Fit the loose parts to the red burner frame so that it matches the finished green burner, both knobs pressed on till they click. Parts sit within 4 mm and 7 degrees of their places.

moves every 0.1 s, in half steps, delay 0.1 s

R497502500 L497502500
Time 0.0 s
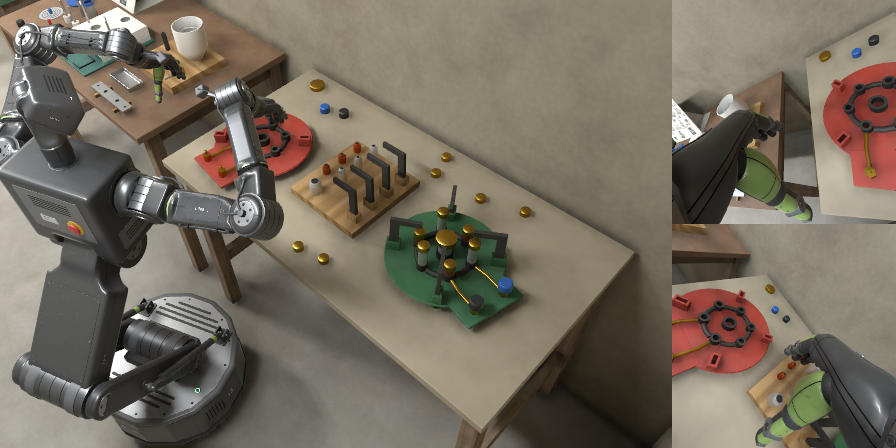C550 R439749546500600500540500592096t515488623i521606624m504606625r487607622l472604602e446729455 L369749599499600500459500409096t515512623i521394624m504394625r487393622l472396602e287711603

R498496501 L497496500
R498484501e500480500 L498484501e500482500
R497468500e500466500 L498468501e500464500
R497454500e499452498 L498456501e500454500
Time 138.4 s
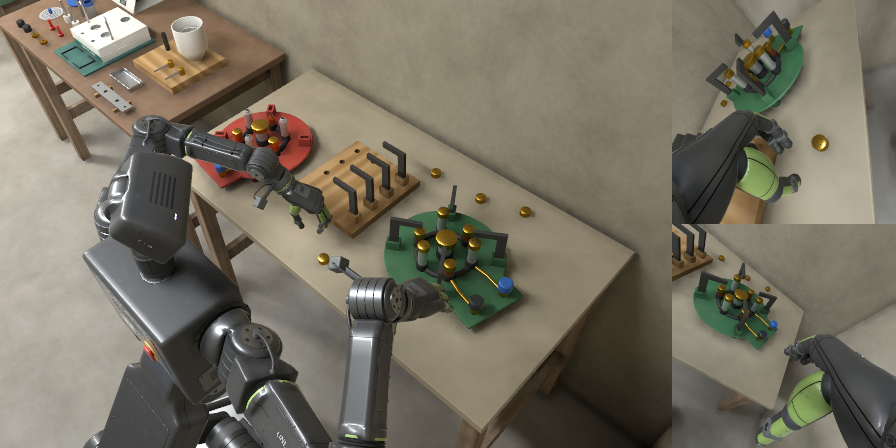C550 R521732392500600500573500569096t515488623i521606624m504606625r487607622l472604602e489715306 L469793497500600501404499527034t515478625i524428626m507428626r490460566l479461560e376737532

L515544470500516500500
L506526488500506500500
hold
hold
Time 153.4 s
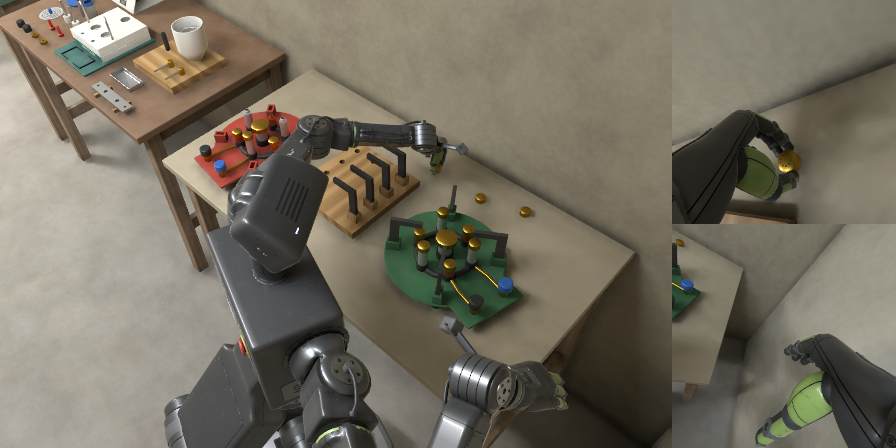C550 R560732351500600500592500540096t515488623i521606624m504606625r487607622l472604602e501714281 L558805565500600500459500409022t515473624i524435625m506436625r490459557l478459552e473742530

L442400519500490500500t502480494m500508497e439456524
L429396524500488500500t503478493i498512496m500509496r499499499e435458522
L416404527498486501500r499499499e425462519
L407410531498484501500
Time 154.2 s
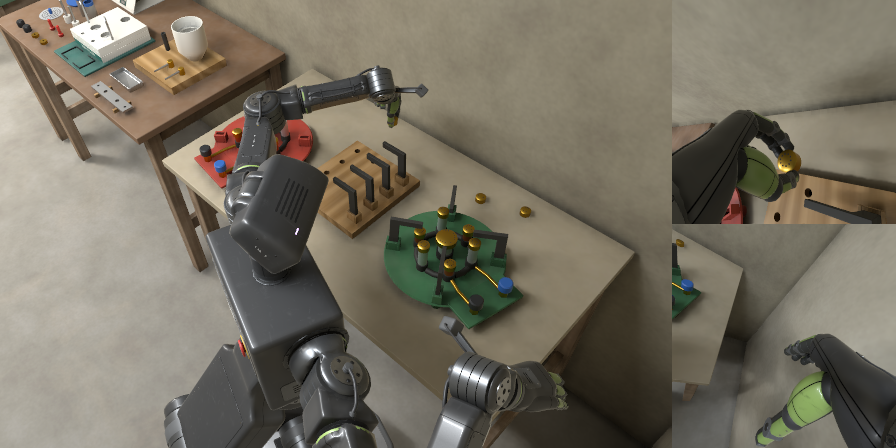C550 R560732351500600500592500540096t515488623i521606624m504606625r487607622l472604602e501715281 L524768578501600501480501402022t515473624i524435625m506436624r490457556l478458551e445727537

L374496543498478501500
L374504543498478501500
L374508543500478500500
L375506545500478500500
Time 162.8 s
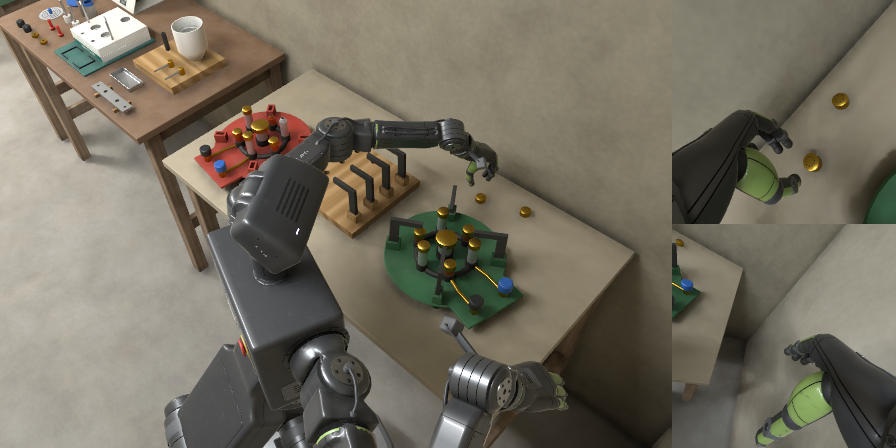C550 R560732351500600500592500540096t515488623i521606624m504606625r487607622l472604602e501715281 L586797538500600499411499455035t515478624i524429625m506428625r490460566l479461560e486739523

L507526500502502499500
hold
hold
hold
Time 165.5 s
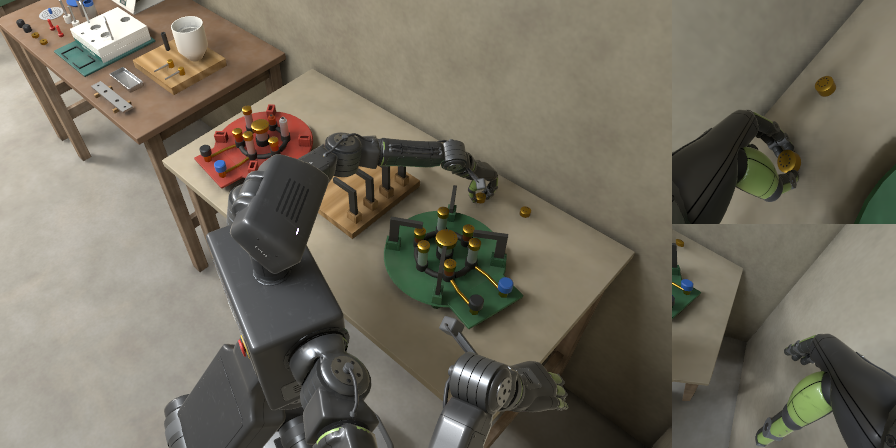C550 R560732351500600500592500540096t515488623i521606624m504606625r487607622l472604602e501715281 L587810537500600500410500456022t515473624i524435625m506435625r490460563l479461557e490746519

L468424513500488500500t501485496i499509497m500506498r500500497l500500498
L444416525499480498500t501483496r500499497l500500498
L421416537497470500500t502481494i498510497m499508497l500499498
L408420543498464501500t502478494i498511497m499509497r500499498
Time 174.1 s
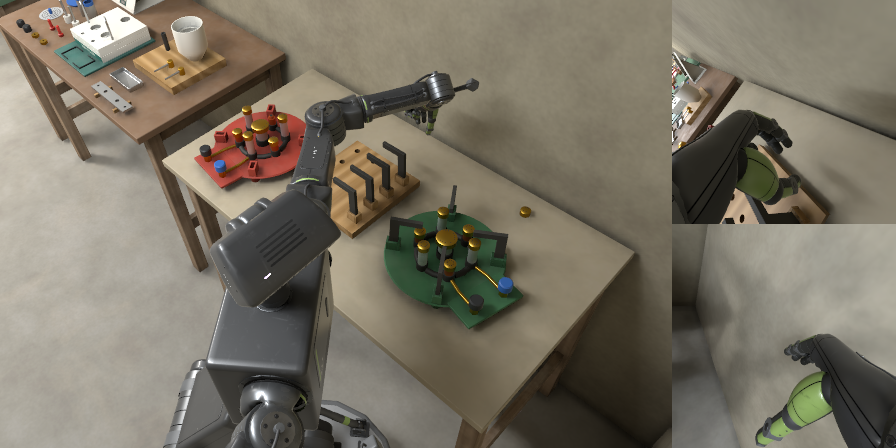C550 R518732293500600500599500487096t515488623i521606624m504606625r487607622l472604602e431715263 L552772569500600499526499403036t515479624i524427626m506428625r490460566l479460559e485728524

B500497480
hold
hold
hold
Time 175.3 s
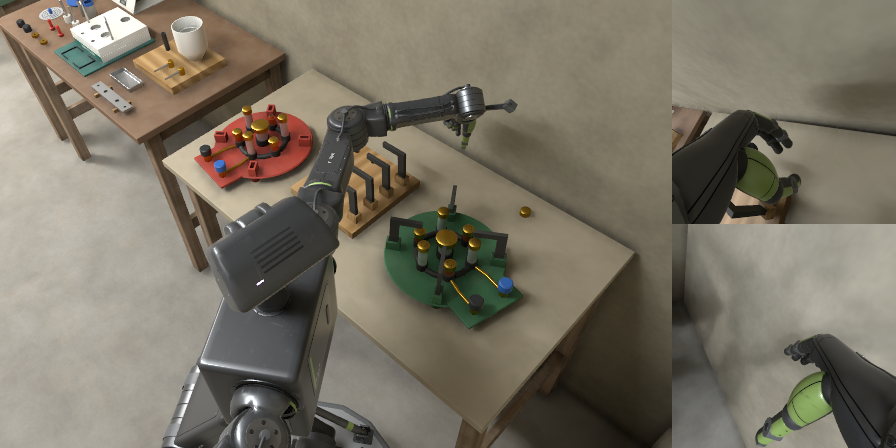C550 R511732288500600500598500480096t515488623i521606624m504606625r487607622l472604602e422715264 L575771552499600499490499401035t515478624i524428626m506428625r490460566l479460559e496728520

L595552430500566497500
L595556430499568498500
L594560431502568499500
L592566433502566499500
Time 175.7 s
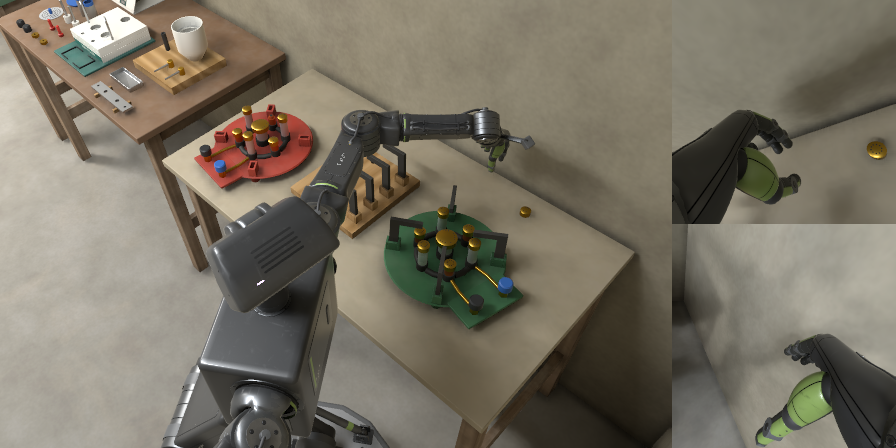C550 R511732288500600500598500480096t515488623i521606624m504606625r487607622l472604602e422715264 L595781537499600499444499417035t515478624i524428626m506428625r490460566l479460559e504730517

L582570439500558497500
L567568450500548497500e550518474
L544560469500532497500
L526546484500518497500
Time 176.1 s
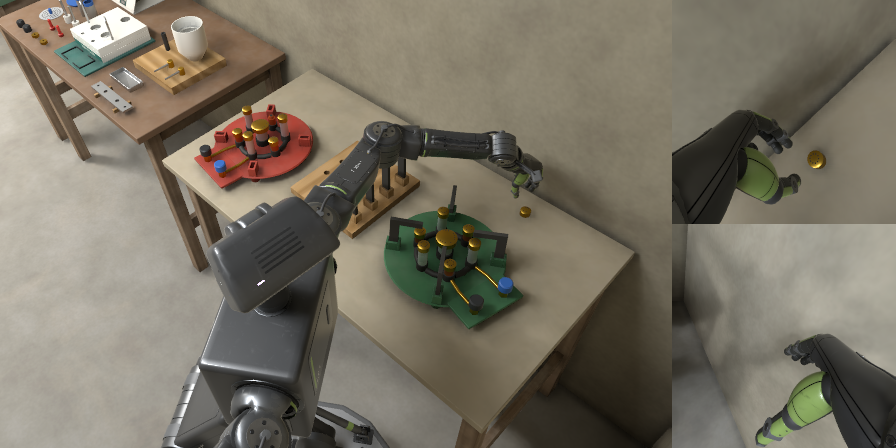C550 R511732288500600500598500480096t515488623i521606624m504606625r487607622l472604602e422715264 L613795523499600500414499449035t515478624i524428626m506428625r490460566l479460559e516735511

L508528494
L502510499500502500500
hold
hold
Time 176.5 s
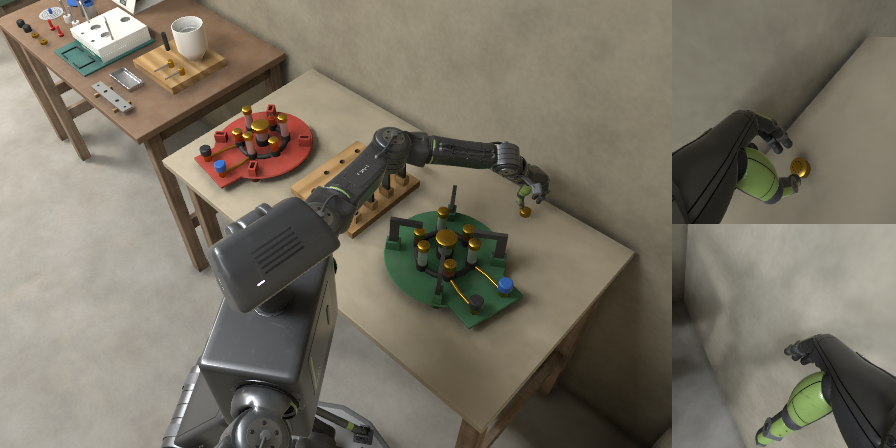C550 R511732288500600500598500480096t515488623i521606624m504606625r487607622l472604602e422715264 L616802521500600500410500456035t515478624i524428626m506428625r490460566l479460559e519737509

L498514504
L496528508
L497536507
L498536504t500496500i500506500m500504501
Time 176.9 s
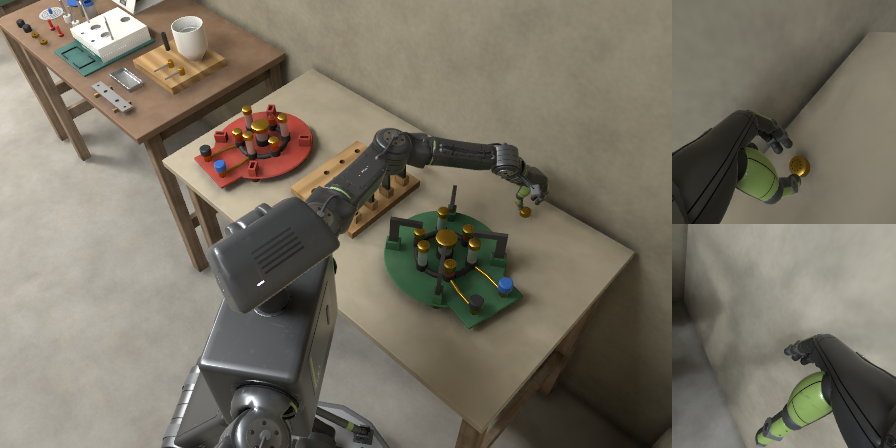C550 R511732288500600500598500480096t515488623i521606624m504606625r487607622l472604602e422715264 L616804522500600500410500456035t515478624i524428626m506428625r490460566l479460559e519738509

L498534501
L499530498t500496500i500506500m501505500
L499518498t500496500i500504500m501506500
Lt500501500i500501500m500506500
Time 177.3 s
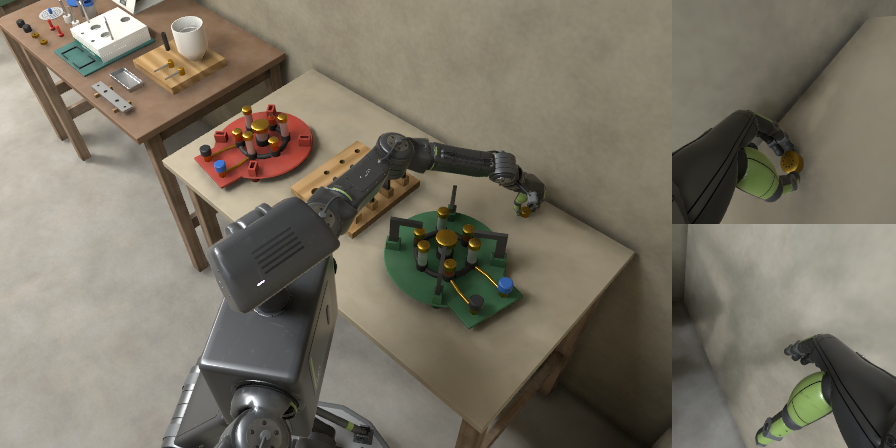C550 R511732288500600500598500480096t515488623i521606624m504606625r487607622l472604602e422715264 L615811522500600500410500456027t515475624i524433626m506432626r490460566l479460559e520740508

Lm500503500
Lt501491498i499506498m500503498r500500499
L500504500t501481495i498510497m500505497r500500497l500500497
hold
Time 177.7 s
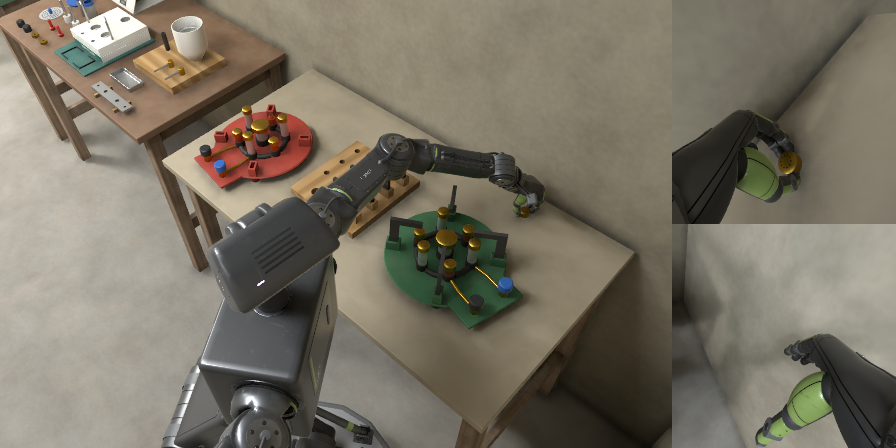C550 R511732288500600500598500480096t515488623i521606624m504606625r487607622l472604602e422715264 L615812522500600500410500456025t515475624i524435626m507435626r490460566l479460559e520740508

L500500500m499506498r500500497
L500494500i499509498r500500497l501499498
L500482500t502483495i499510497m500507497l501499498
L500462500r500500497l501499498
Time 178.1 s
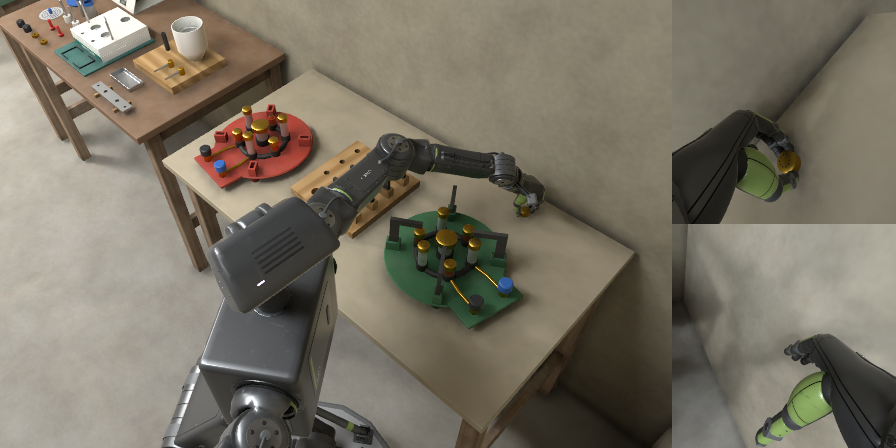C550 R511732288500600500598500480096t515488623i521606624m504606625r487607622l472604602e422715264 L615812522500600500410500456022t515473624i524436626m506435625r490460562l479460556e520740508

L500446500t502482495m500508497l500500498
L499442498r500499497l500500498
L497450500t502481495i498510497l500500498
L500472500r500499498l500499498
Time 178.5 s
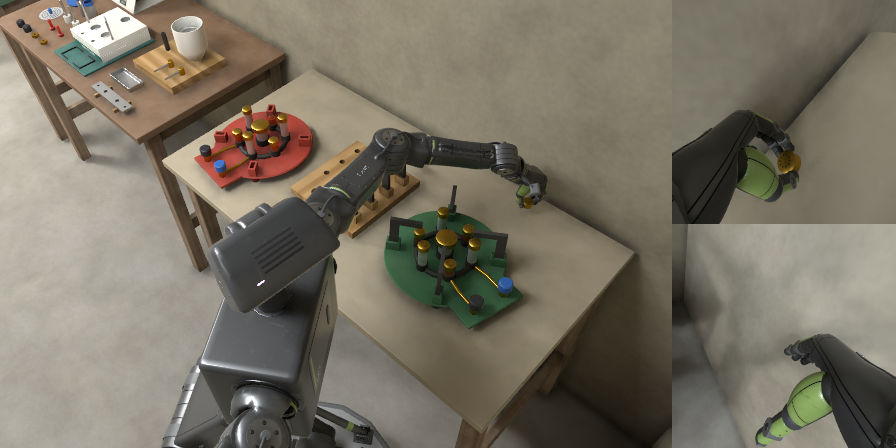C550 R511732288500600500598500480096t515488623i521606624m504606625r487607622l472604602e422715264 L615801522500600500410500456022t515473624i524436625m506435625r490460559l479459553e518737510

Lt503480494r500499498
Li498511497
L499502498m499509497r499499499
Lt502479494r499499499
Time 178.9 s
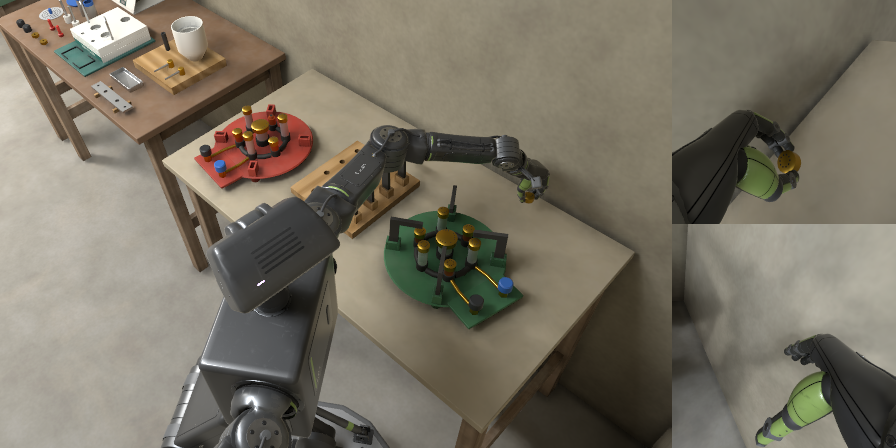C550 R511732288500600500598500480096t515488623i521606624m504606625r487607622l472604602e422715264 L615798523500600500410500456022t515473624i524436625m506435625r490458557l478458551e518736510

Li498512496
Lt502478493 B496505506
Lm500509496 B490513517
B483522530
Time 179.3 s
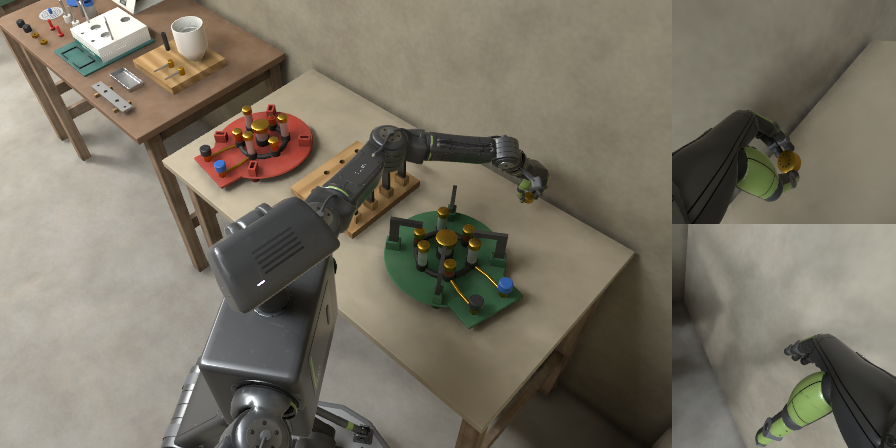C550 R511733288500600500598500481096t515488623i521606624m504606625r487607622l472604602e423715264 L614797523500600500410500456022t515473624i524436626m505435625r490458556l478458551e517736511

B476529541
B470536551
B465542559
B461547565
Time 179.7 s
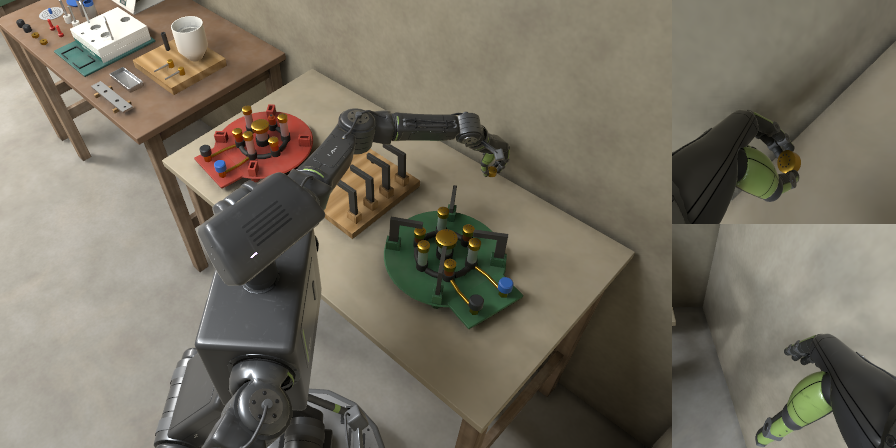C550 R515732309500600500600500492096t515488623i521606624m504606625r487607622l472604602e430715275 L591798555499600500416500446022t515473624i524436625m505436625r490458556l478458551e495736531

B457550570
B456551572
B457550572
B458549569
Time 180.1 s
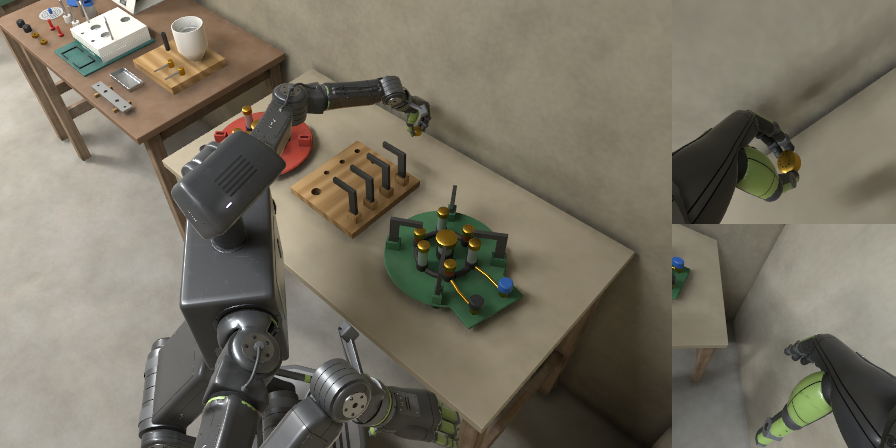C550 R516732347500600500599500513096t515488623i521606624m504606625r487607622l472604602e440715296 L540798603500600500429500430022t515473624i524436625m505436625r490458556l478458551e452736559

B461546565
B465541558
B471535549
B477528539
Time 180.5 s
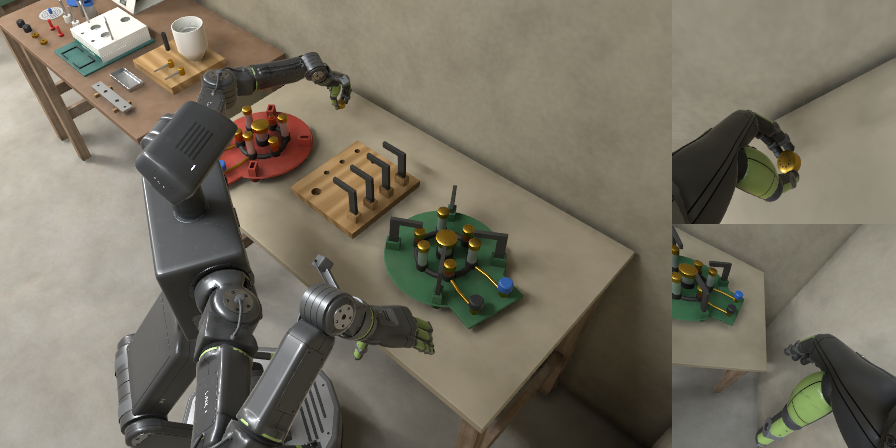C550 R510732382500600500595500532096t515488623i521606624m504606625r487607622l472604602e446715317 L483798638500600500444500417022t515473624i524436625m505436625r490458556l478458551e405736578

B484520528
B491511516
hold
hold
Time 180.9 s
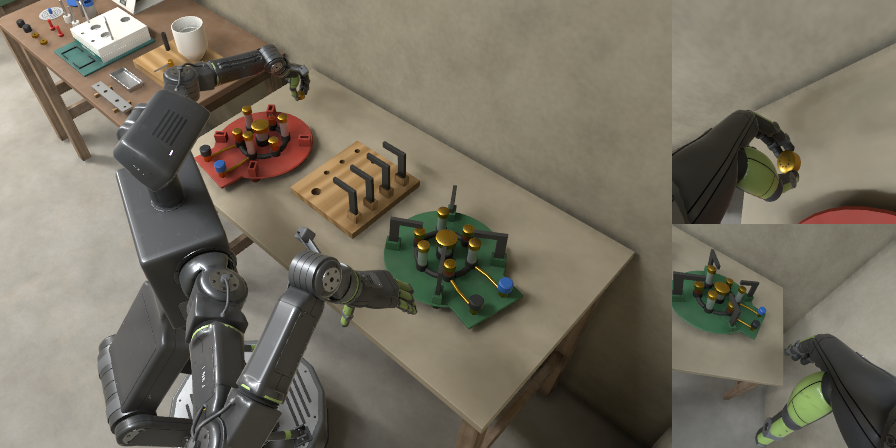C550 R505732398500600500592500540096t515488623i521606624m504606625r487607622l472604602e447715327 L455798650500600500451500413021t515473624i524436625m505436625r490458556l478458551e383736583

hold
hold
hold
hold
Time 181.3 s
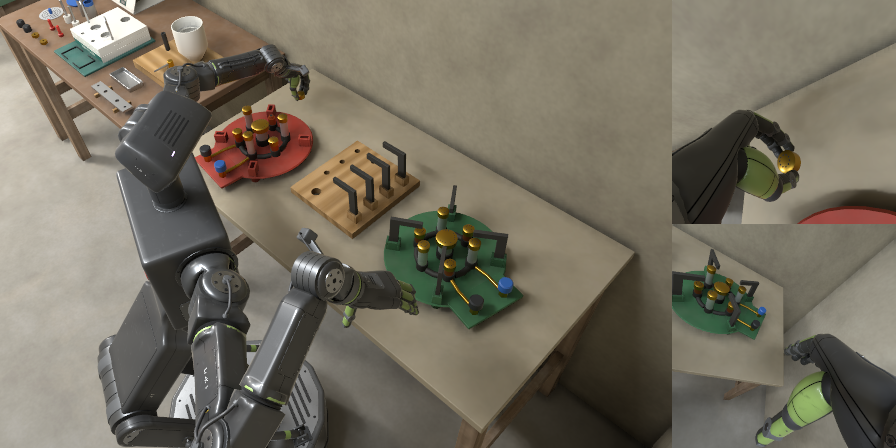C550 R506732397500600500592500540096t515488623i521606624m504606625r487607622l472604602e447715327 L456798649500600500451500413021t515473624i524436625m505436625r490458556l478458551e383736583

hold
L493478490500506500500
L484452477500514500500
L465434454500528500500
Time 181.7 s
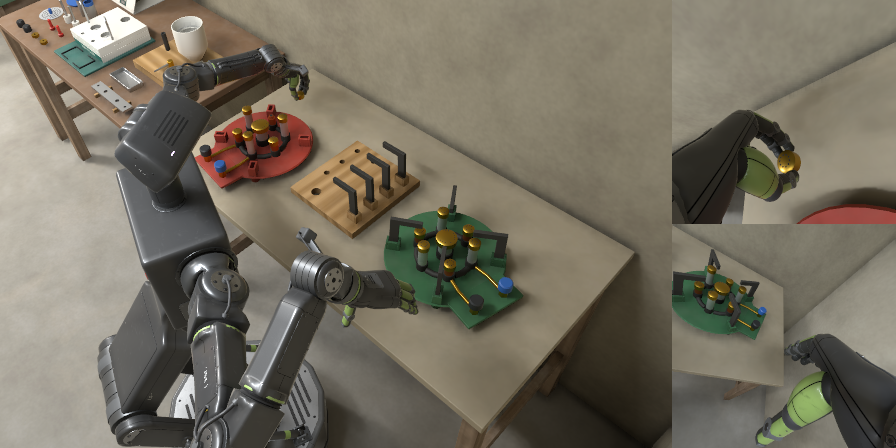C550 R505732397500600500592500540096t515488623i521606624m504606625r487607622l472604602e447715327 L456796649500600500450500413021t515473624i524436625m505436625r490458556l478458551e382736583

L451432431500542500500
L441442420500550500500
L441460417498552501500
L447492425498548501500
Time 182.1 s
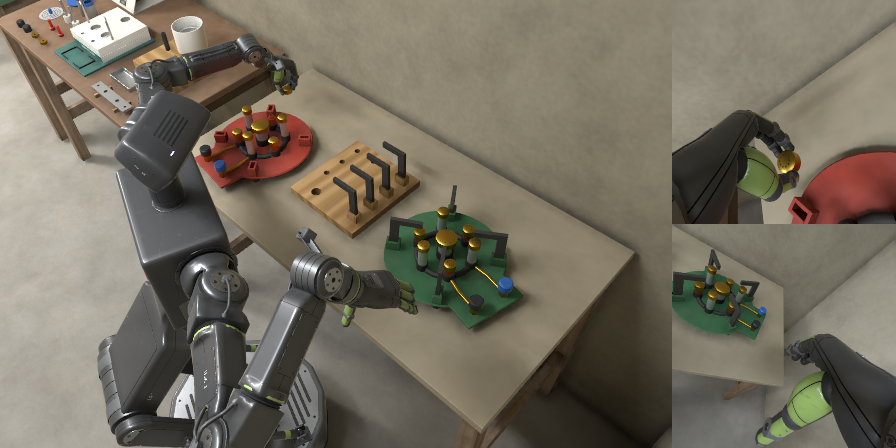C550 R505732397500600500592500540096t515488623i521606624m504606625r487607622l472604602e447715327 L446782636500600501428500430021t515473624i524436625m505436625r490458556l478458551e363730580

L457520435498540501500
L469536456498528501500
L484538477498516501500
L494526492
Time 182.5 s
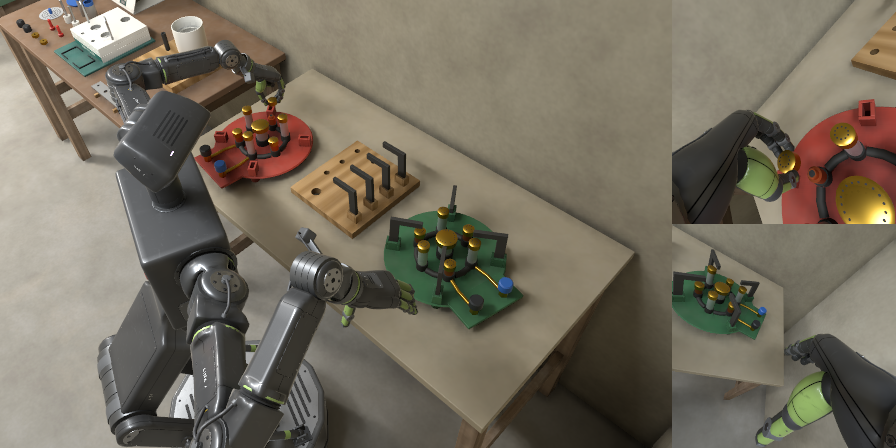C550 R505732397500600500592500540096t515488623i521606624m504606625r487607622l472604602e447715327 L436784623499600501411500454021t515473624i524436625m505436625r490458556l478458551e350726574

Lt501478493i498513496m501508497
hold
hold
L500504497
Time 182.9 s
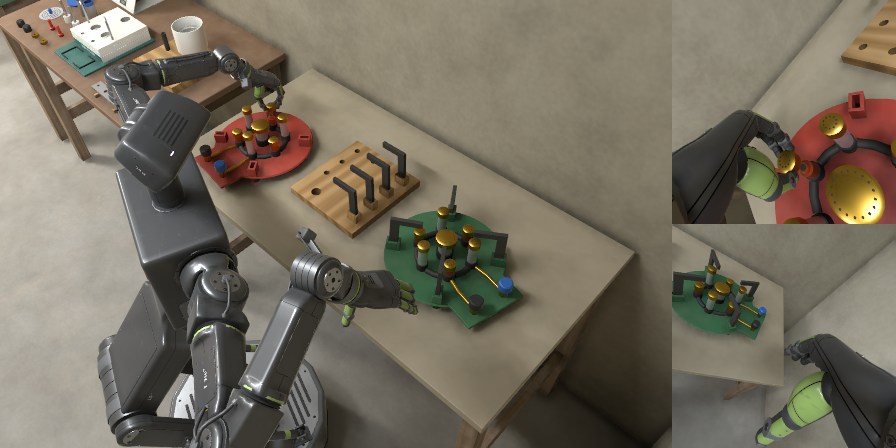C550 R505732397500600500592500540096t515488623i521606624m504606625r487607622l472604602e447715327 L435787622499600500410499456021t514473624i524437625m507435625r490458556l478458551e350726574

L498508494
L497510492
L497508492
L497510492
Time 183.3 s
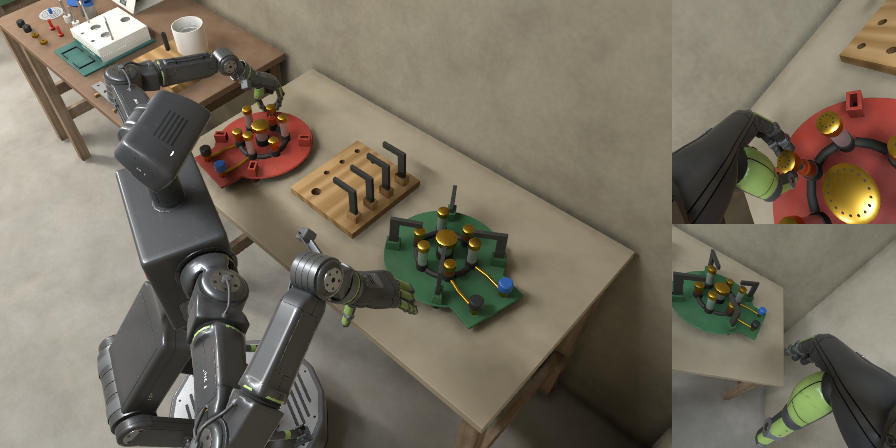C550 R505732397500600500592500540096t515488623i521606624m504606625r487607622l472604602e447715327 L435788621499600500410499456021t513473624i525437625m507435625r490458556l478458551e349726573

L498512494
L500512497t504478493i497512496m499509497
L500512497
L500514497
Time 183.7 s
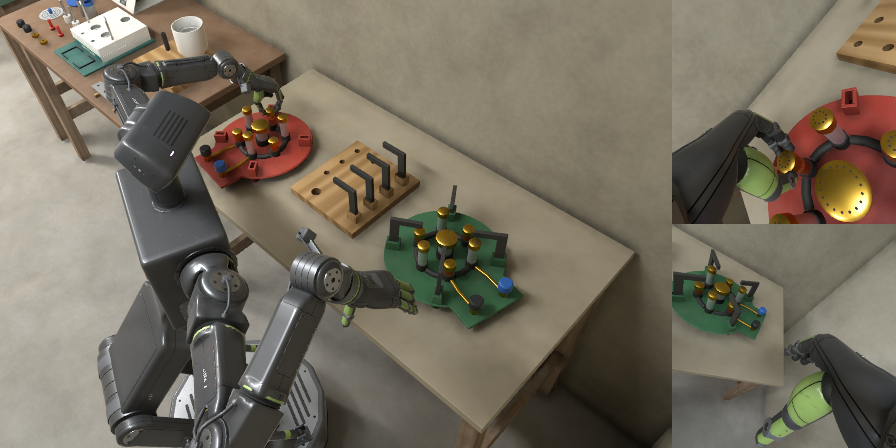C550 R505732397500600500592500540096t515488623i521606624m504606625r487607622l472604602e447715327 L434790620499600500410499456022t513473624i524437625m507435625r490458556l478458551e349725573

L500514500
L501512502
L500512500
L500514500
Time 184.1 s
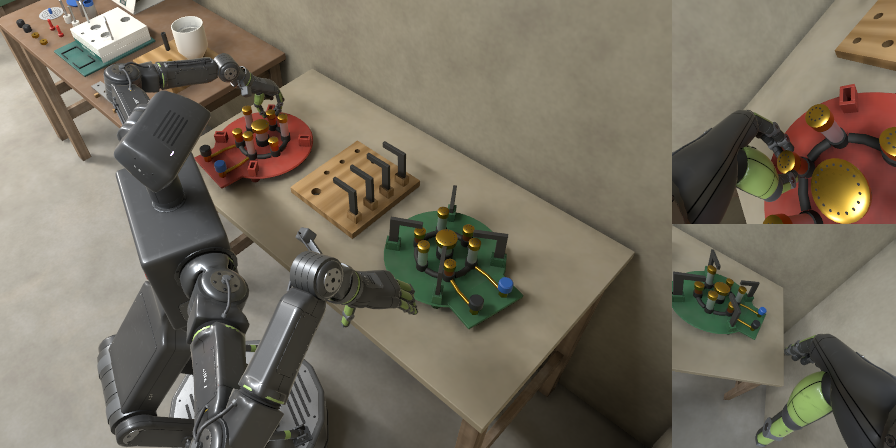C550 R505732397500600500592500540096t515488623i521606624m504606625r487607622l472604602e447715327 L434792620499600500410499456022t514473624i524436625m506435625r490458556l478458551e349726573

L500514500
hold
hold
hold
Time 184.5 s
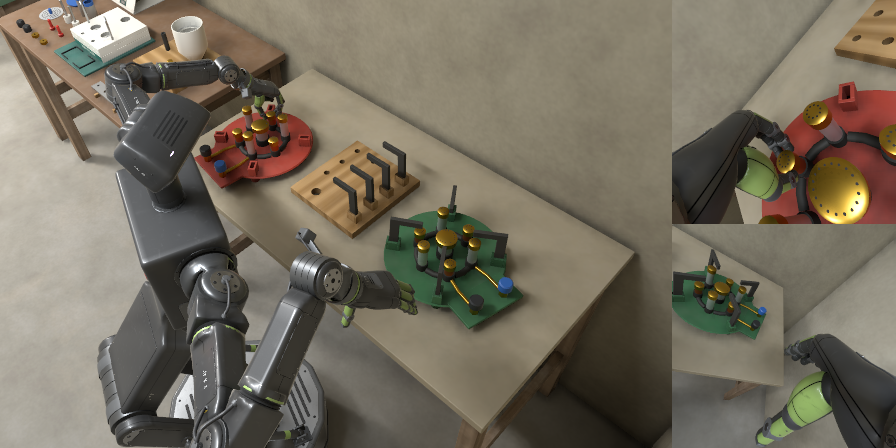C550 R505732397500600500592500540096t515488623i521606624m504606625r487607622l472604602e447715327 L434794620499600500410499456021t514473624i523436625m506435625r490458556l478458551e350726573

L500504500t501489497i499506498m500504498
L500502500t500499500i500500501m500501500
L500502500t500502500i500498500m500498500
Lt500504500i500496500m500496500
L500502500t500506500i500492499m500493500r500501502l500501502
Lr501503503l500501504
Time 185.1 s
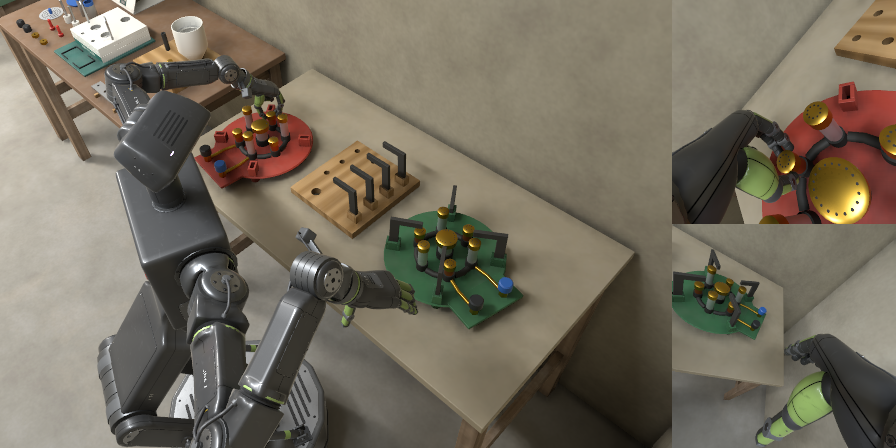C550 R505732397500600500592500540096t515488623i521606624m504606625r487607622l472604602e447715327 L434794619499600500410499456027t514475624i524434626m506433625r490458556l478458551e350726573

Lt501502500i500496500m500497500r500501506l500501503
Lr500501504l501501505
L502496499
L502474499t500499500i500501500r500500502l501501504
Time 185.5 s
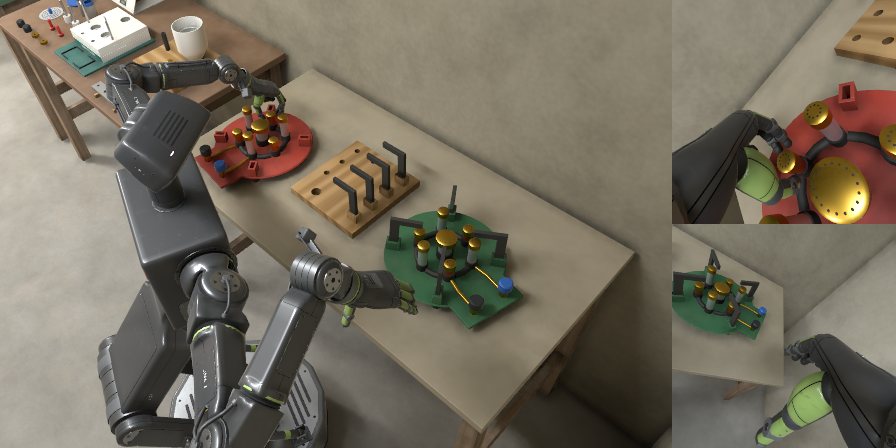C550 R505732397500600500592500540096t515488623i521606624m504606625r487607622l472604602e447715327 L434793620499600500410499456037t515479624i524427626m506428625r490460561l478460555e349726573

L502448499t500495500i500506500m500504500r500500504
L507434493e489504495
L519428482t500496500i500506500m500504500
L544426462500496500500t500496500i500504500m500504500
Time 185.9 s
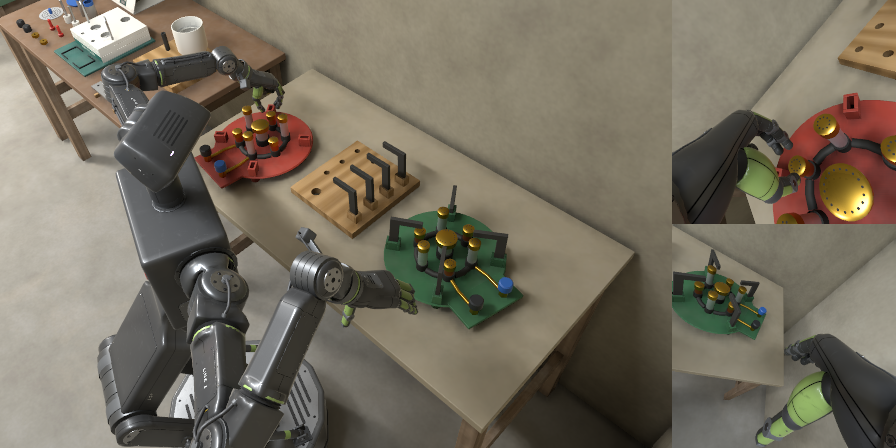C550 R505732397500600500592500540096t515488623i521606624m504606625r487607622l472604602e447715327 L435784619499600500410499456029t515476624i524432626m506431625r490460565l479461559e348726572

L569430441500494500500m500504500
L587446426500492500500t500501500m500499500
L596466417500490500500t500495499i500504499m500502499r500500499l500500499
L599484415499490498500t500498500i500500499m500501500r500500501l500500501
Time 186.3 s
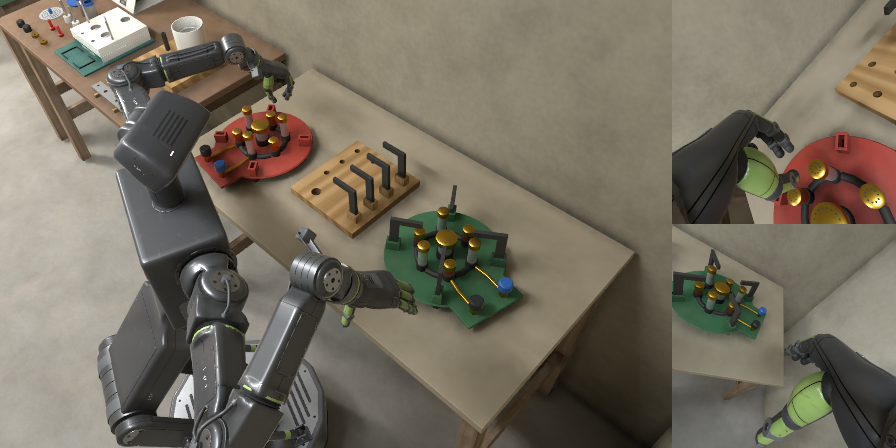C550 R505732397500600500592500540096t515488623i521606624m504606625r487607622l472604602e447715327 L448769607499600501412500452022t515473624i524436626m506434625r490460566l479461559e353727575

L601494414499490498500t500494499i499503499m500503499r500500499l500500499
L600496412500490500500t501488497i499505499m500506499r500500497l501500498
L601496411500490500500t501485495i499508498m500507497e615514524
L601496414499490498500t500505501i501496501m500498501r500500502l500500501e621506515
